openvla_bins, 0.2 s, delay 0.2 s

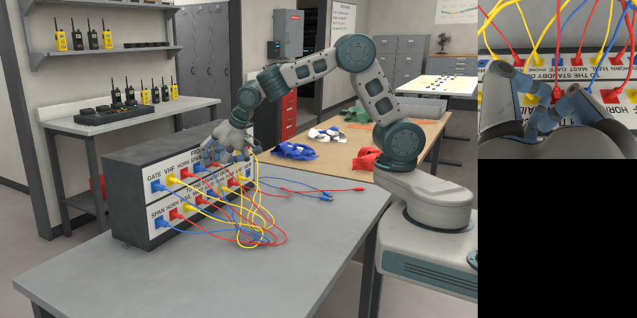R -67 13 1182, -39 74 55, -91 -25 -32, 35, tips 0 -25 127, -23 0 98, 0 30 156, -30 0 157. Base. Camera 571, -2 -95 -31

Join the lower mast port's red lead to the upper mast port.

131 130 127 128 128 128 54 128 128 128 128 128 128 128 128 128 128 128 128 128 128 128
